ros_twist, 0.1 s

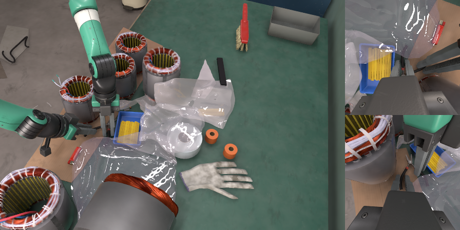R 98 38 18, 11 63 -77, 99 -16 0, 14. L 152 64 17, 12 -22 -97, -78 -62 4, 14. Base. Camera 581 -334 832, -28 56 -78, 86 51 6

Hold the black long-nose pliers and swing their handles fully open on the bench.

right_twist: {linear: {x: -0.003, y: -0.012, z: 0.064}, angular: {x: 0.00, y: 0.00, z: 0.00}}
right_gripper: {position: 0.014}
left_twist: {linear: {x: 0.008, y: -0.006, z: 0.064}, angular: {x: -0.07, y: -0.01, z: 0.04}}
left_gripper: {position: 0.014}
cmd_vel: {linear: {x: 0.000, y: 0.000}, angular: {z: 0.00}}
